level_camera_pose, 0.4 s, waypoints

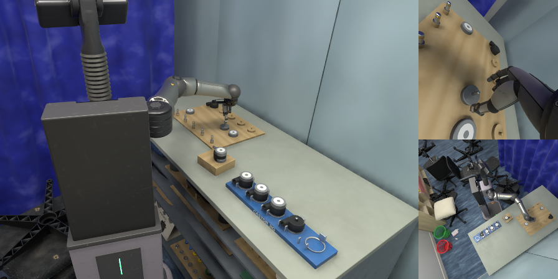R 108 688 1398, 0 100 0, -7 0 100, 42, tips 13 2 105, 13 76 105, 5 37 62, -8 34 55. Base. Camera 763, 2 51 86, 100 -4 0
R527672599500600500493500600042t500500500i500500500m500500500r500500500 B500500500

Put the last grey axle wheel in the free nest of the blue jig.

R527678600500600500493500600042t500501500m500500499
